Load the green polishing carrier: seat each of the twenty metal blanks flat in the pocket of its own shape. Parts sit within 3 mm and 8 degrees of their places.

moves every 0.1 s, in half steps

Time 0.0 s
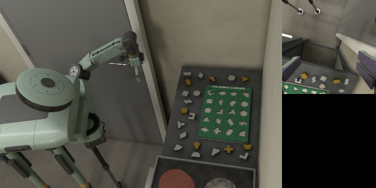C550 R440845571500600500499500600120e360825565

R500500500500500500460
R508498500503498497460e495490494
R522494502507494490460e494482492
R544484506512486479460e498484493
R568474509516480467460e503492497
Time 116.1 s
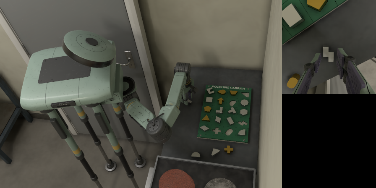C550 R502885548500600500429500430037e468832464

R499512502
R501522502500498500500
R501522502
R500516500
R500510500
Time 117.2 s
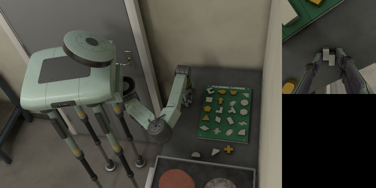C550 R502890548500600500429500429029e468834464

hold
hold
hold
R500498500500500500494
R500484500
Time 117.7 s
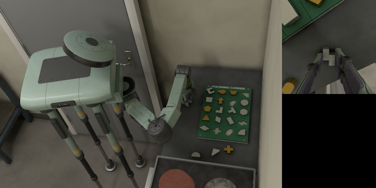C550 R502890548500600500429500429027e468834464

R503468497e498492501
R513456491e498492501
R528456483
R552462465
R570474452
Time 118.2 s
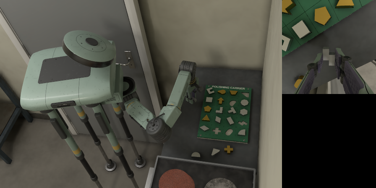C550 R510879542500600500429500429027e467831464

R580486446
R580494448
R581498449499498498500
R582500447
R581502444
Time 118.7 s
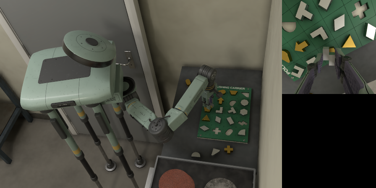C550 R533877528499600500430500429027e470834465

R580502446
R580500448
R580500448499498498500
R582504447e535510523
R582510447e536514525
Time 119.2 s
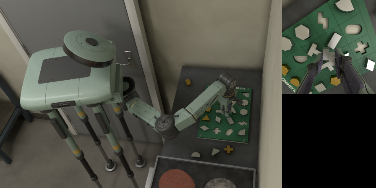C550 R555878514499600501431500428027e477836470

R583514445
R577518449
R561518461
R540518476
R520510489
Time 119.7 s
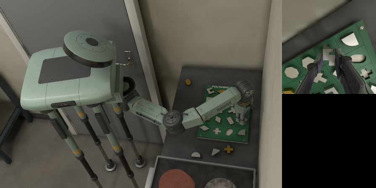C550 R571882503500600500430500428027e486839477

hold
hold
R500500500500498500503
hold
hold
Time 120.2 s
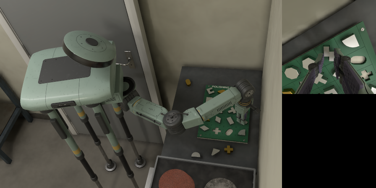C550 R571882503500600500431500427024e486839477

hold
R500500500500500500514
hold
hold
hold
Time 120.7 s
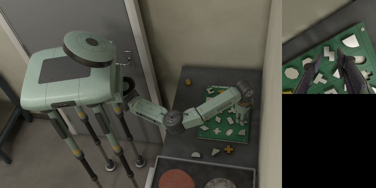C550 R571882503500600500431500427038e486839477

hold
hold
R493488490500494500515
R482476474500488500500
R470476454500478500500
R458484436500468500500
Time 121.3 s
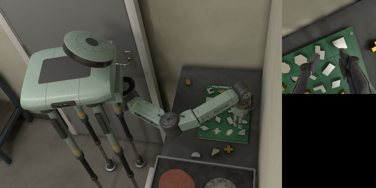C550 R566878496500600500441500419052e482837474

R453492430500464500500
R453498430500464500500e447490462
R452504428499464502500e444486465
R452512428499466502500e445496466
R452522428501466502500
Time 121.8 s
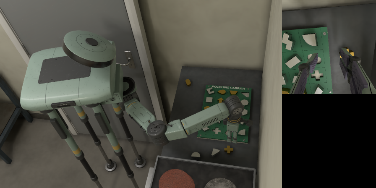C550 R553879476500600500472500404053e467836463

R455528431502466501500
R467528449500474500500
R478524469500484500500
R490514485499492502500
hold
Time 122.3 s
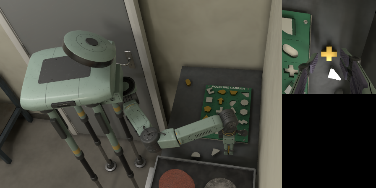C550 R547885466500600500489500401053e458840457

hold
hold
R502510501
R502518501
R500520500
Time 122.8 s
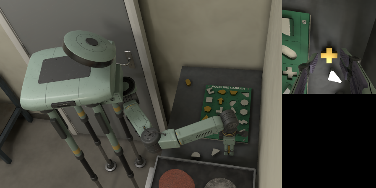C550 R547888466499600500489500401053e458841457

R500516500498500499500
R500512500
R500506500
hold
R500500500501500498485
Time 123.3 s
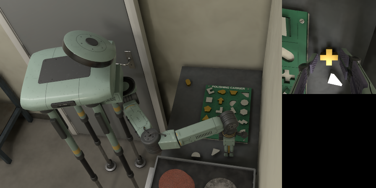C550 R547890466500600499489499401053e458842457

hold
hold
hold
hold
hold
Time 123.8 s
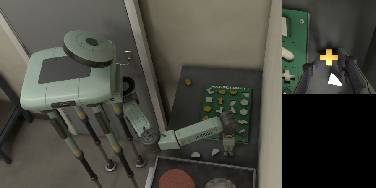C550 R547890466501600500489500401042e458842456

R500498500500500500494
R500484500
R499468502
R494454515500502500500
R488448534500504500500
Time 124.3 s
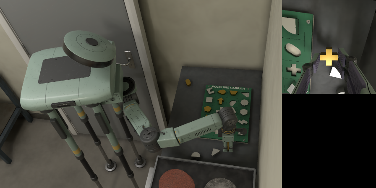C550 R546882468501600500488500401041e458839457

R478458562500508500500
R469476587501510502500
R465496598501512502500
R467512592502512501500
R475520574502508501500
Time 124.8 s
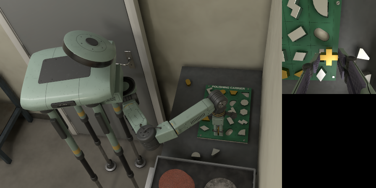C550 R537880491501600499478499402041e455834457

R484522547502506501500
R493516523
R498506508
hold
hold
R500506500
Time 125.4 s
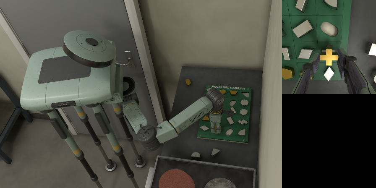C550 R536882496500600500476500403041e455835457

R498514499
R498518499
R500516500
R500514500
R499510502
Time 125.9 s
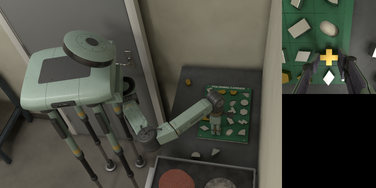C550 R536887496500600500476500403041e455837456

R500506500
R500504500500500500510
R500502500500500500507
hold
hold
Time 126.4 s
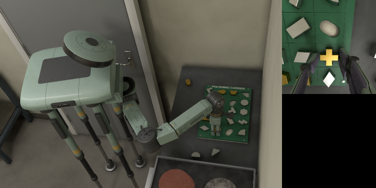C550 R536888496500600500476500403049e455838456

R500496500
R500484500
R499470498500500500488
R490464491
R479464479500498500500
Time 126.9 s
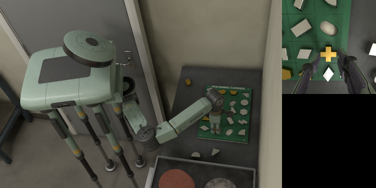C550 R535882495500600500476500403038e454835456

R462470460
R450478444500496500500
R443490438
R443496438499498502500e429496486
R441504437499498502500e421484492
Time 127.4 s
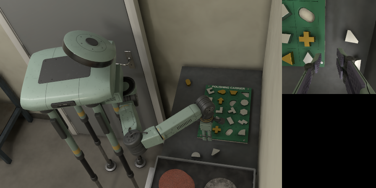C550 R522878480500600500479500402037e437834452

R441512437499496502500
R439522437
R446526441500498500500
R457528454500498500500
R473524471
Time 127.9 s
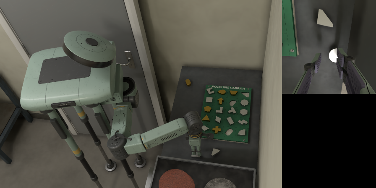C550 R507883464501600500481500402037e419837450

R487514486
hold
R500500500
hold
R500502500
R498510499
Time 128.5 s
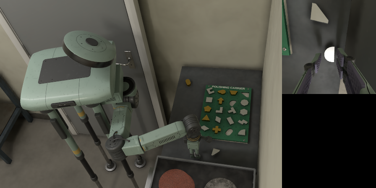C550 R506885463500600500482500402037e417838450

R498520499500498500500
R500522500
R500518500
R500510500
R500506500
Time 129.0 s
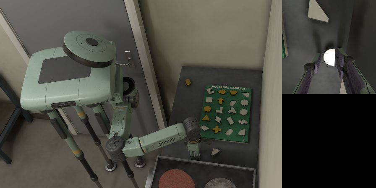C550 R505890463500600500482500402037e417840449

hold
hold
R500500500500500500485
hold
hold
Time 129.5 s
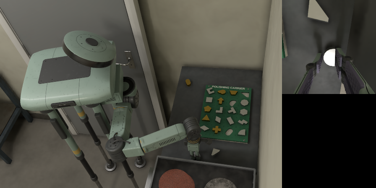C550 R505890463500600500482500402027e417840449

hold
hold
hold
R500498500500500500493
R500484500500500500504
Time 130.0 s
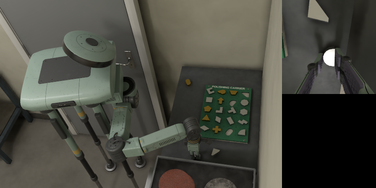C550 R505889463500600500482500402026e417840449

R502466501
R509456511500496500500
R521456529500490500500
R539464551500480500500
R553474567500474500500
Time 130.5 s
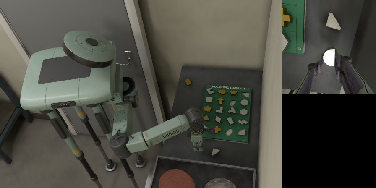C550 R512879471500600500493500400026e423835450

R561484578500470500500
R559494577500470500500
R560498580500470500500
R561500578500472500500
R561500578501472498500
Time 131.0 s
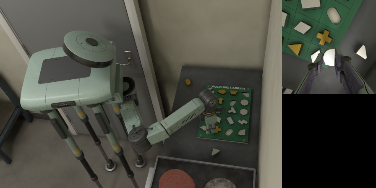C550 R528878493499600499521499402026e446832455

R559500575501472498500
R561500578501470498500
R560500580500470500500
R560500580500470500500
R561500578501470498500
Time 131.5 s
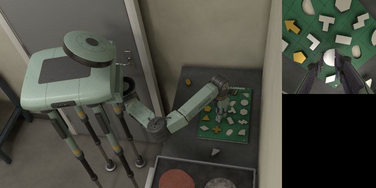C550 R545878514499600499548500412026e468832465

R559502575501472498500
R559508575501472498500
R561514578501470498500
R559518575501472498500
R544518556501478498500
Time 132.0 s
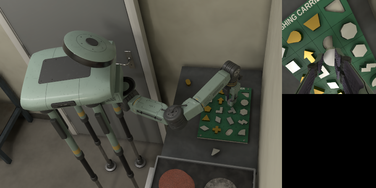C550 R560881535499600500569500428026e487834481

R527516535501486498500
R512510516501494498500
hold
hold
R501498498
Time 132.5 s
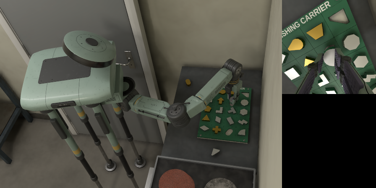C550 R562882538500600500572500431026e491835485

R501500498
R501508498
R501516498
R501520498
R500516500
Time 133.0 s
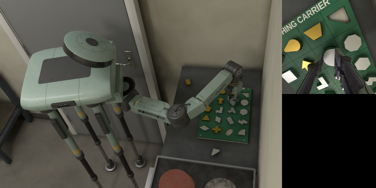C550 R563886538500600500572500431026e491836484

R500512500
R500510500
R500508500
R500506500502500501510
R500502500502500501508
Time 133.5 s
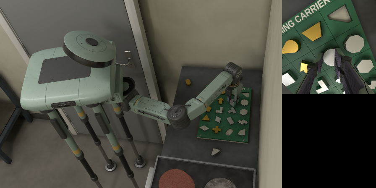C550 R563888538500600501572500431029e491838484

R500500500500500500500
hold
R500498500
R500486500
R498470501
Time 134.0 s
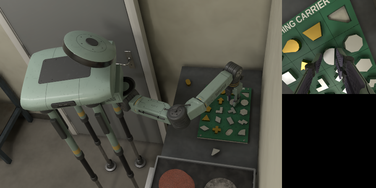C550 R563886538500600500572500431034e491837484

R487462511500494500500
R472464523500486500503
R451470540500476500500
R432478555500468500500
R423488565500462500500
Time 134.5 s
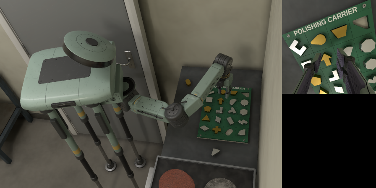C550 R550878548501600500585499447037e489832483

R423494565499462502500
R423498565499462502500e505504504
R423500565500462500500
R423502563501462502500
R423502565501462502500
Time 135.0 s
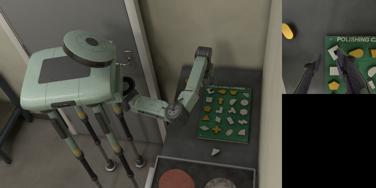C550 R529878566501600500598499481037e490832485

R423506565499462502500
R423512563499464502500
R423522565501464502500
R425528564501464502500
R445528547500472500500
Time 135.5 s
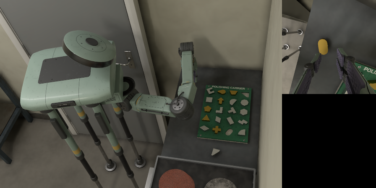C550 R508883582500600500599500515037e496833493

R464524529500482500500
R482514513501492502500
R494504505
hold
hold
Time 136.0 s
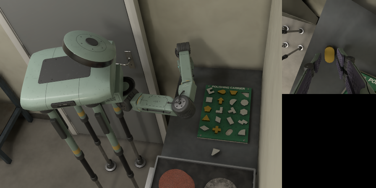C550 R505885585500600500598500520037e498834496

R502510499
R503520497
R503522497
R500516500
R500510500
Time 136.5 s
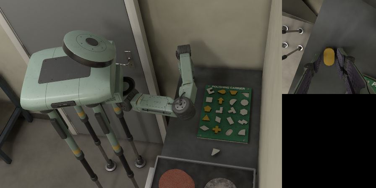C550 R505889585500600500598500520037e498836495

R500506500
hold
hold
R500500500500500500485
hold
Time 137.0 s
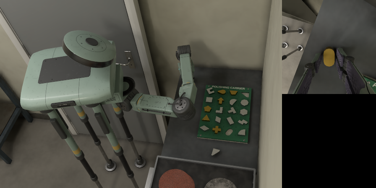C550 R505890585500600500598500520032e498837495

hold
hold
R500500500500500500493
hold
R500498500
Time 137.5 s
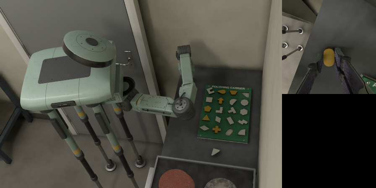C550 R505890585500600500598500520026e498837495

R500484500
R502466499
R506456485500504500500
R513454468500510500500
R526462445500518500500
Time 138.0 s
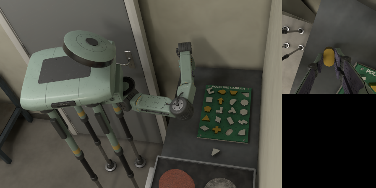C550 R507880580500600500599500515025e496833492

R539472424500524500500
R541484414500524500500
R541494414500524500500
R542498412498526499500
R542498412498526499500e451492455
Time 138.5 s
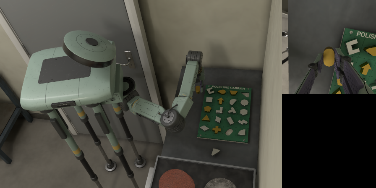C550 R519878557500600500600500491025e484834477

R543498410498526499500e445478459
R542498412498526499500e452484465
R541500414500526500500
R542500412500526500500
R542500412498526499500
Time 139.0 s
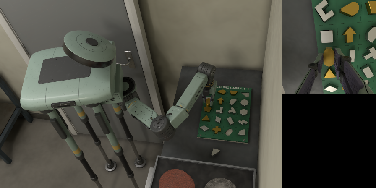C550 R531878532499600501594501467025e472832467

R541498414498526499500
R541498416498526499500
R541500414499526498500
R542504412501526498500
R542508412500524500500
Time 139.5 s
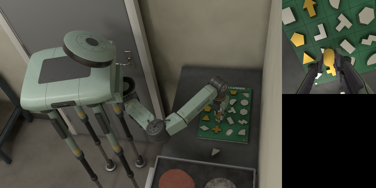C550 R543878509500600501583501444025e467834463

R542512412498524499500
R540516420499524498500
R530516438499520498500
R520514458498512499500
R509508482498506499500
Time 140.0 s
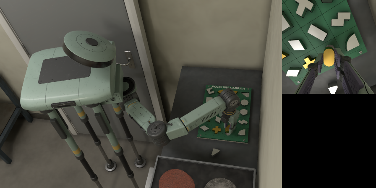C550 R551882492500600500573500431025e467836463

hold
hold
hold
R500508500
R500516500
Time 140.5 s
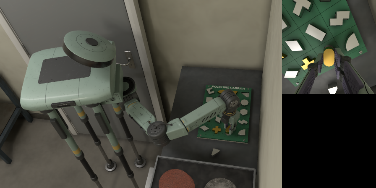C550 R551884492500600500572500431025e467837463

R500518500500502500500
R500516500
R500512500
R500510500
R500506500
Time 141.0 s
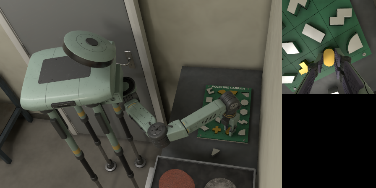C550 R551888492500600500572500430025e467839462

R500504500500500500510
R500502500500500500507
hold
hold
R499498502
R499484502
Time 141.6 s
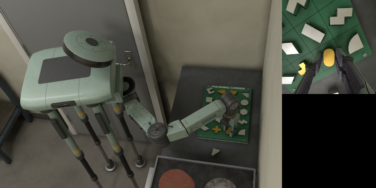C550 R551888492500600500571500430033e467839462

R498470499500500500508
R491462489500502500500
R482464476500506500500
R466470459500514500500
R452480442500518500500
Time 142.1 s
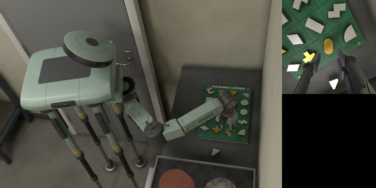C550 R547879487500600500568500426041e462834460

R446490436500520500500
R444500436502520501500
R447516437501520502500
R449528437499520502500
R459534453500516500500
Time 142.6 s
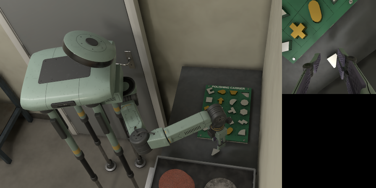C550 R533881469500600500552500415041e445836453

R473530469500510500500
R487518486
hold
R500500500
hold
R500502500
R500510500
